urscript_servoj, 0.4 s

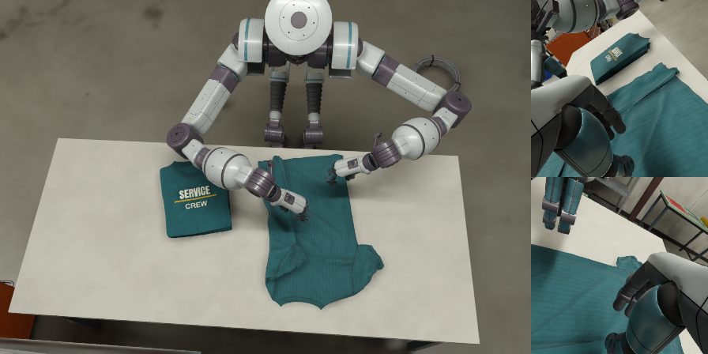R joints 114 31 -60 94 89 -78 -14, 774 19 961, 0 0 -100, 28 96 0, 35, tips 22 30 153, 30 85 154, 6 86 154. L joints 107 65 -54 117 110 -73 -28, 622 201 960, 2 -7 -100, -19 98 -7, 35, tips 22 -30 153, 30 -86 155, 6 -86 155. Torso joints 276. Base. Camera 1399 15 2638, -41 -6 -91, -8 100 -3
servoj([1.9908, 0.5323, -1.0517, 1.6445, 1.5597, -1.3583, -0.2462]) # right
rq_move(180) # right
set_thumb([0.022, 0.030, 0.153]) # right
set_index([0.030, 0.085, 0.154]) # right
set_middle([0.006, 0.086, 0.154]) # right
servoj([1.8595, 1.1293, -0.9488, 2.0504, 1.9180, -1.2699, -0.4937]) # left
rq_move(180) # left
set_thumb([0.022, -0.030, 0.153]) # left
set_index([0.030, -0.086, 0.155]) # left
set_middle([0.006, -0.086, 0.155]) # left
set_torso([0.276])
set_base([0.000, 0.000, 0.0000])

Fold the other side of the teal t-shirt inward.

servoj([1.9694, 0.5573, -1.0524, 1.8125, 1.5716, -1.3629, -0.1678]) # right
set_thumb([0.022, 0.029, 0.153]) # right
servoj([1.8714, 1.1051, -0.9474, 1.8371, 1.9128, -1.3708, -0.6321]) # left
